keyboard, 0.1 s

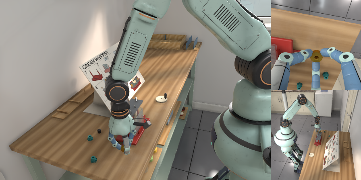R -77 546 550, 0 100 0, -69 0 -73, 22, tips 0 -17 146, 17 10 146, -17 10 146. Base. Camera 1421, -3 49 87, 100 7 0

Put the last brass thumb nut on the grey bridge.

> d2 r19 w11 x14 middle 1 -1 0
